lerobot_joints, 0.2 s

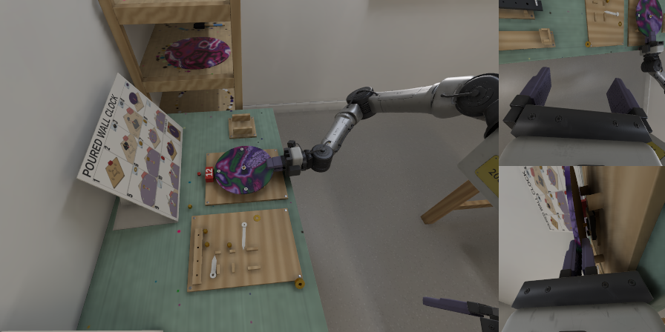R joints 20 54 -45 114 -34 -50 -1, 559 -327 41, 99 -9 -10, -10 1 -99, 6. L joints 70 52 -46 128 81 -88 -129, 466 191 274, 43 -39 -81, -35 -90 25, 94. Torso joints 341. Base. Camera 719 145 659, -11 -61 -79, -98 18 1
{"right_j1.pos": 20.1, "right_j2.pos": 54.2, "right_j3.pos": -45.4, "right_j4.pos": 113.9, "right_j5.pos": -33.7, "right_j6.pos": -50.2, "right_j7.pos": -0.8, "right_grip.pos": 6, "left_j1.pos": 70.4, "left_j2.pos": 52.4, "left_j3.pos": -45.5, "left_j4.pos": 127.7, "left_j5.pos": 81.0, "left_j6.pos": -88.0, "left_j7.pos": -128.5, "left_grip.pos": 100, "t1.pos": 341.3, "forward.pos": 0.0, "left.pos": 0.0, "turn_left.pos": 0.0}

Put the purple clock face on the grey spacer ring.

{"right_j1.pos": 19.9, "right_j2.pos": 54.0, "right_j3.pos": -45.4, "right_j4.pos": 113.6, "right_j5.pos": -34.3, "right_j6.pos": -50.1, "right_j7.pos": -0.5, "right_grip.pos": 0, "left_j1.pos": 70.4, "left_j2.pos": 52.4, "left_j3.pos": -45.5, "left_j4.pos": 127.7, "left_j5.pos": 81.0, "left_j6.pos": -88.0, "left_j7.pos": -128.5, "left_grip.pos": 100, "t1.pos": 341.4, "forward.pos": -0.1, "left.pos": 0.1, "turn_left.pos": 0.0}
